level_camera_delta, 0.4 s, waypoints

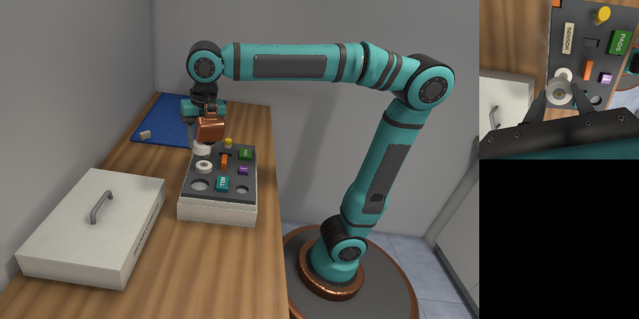R -56 436 719, 0 100 1, 96 -1 29, 48. Base. Camera 1442, 7 55 83, 99 -12 0

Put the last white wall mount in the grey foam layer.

R507524433499498501494
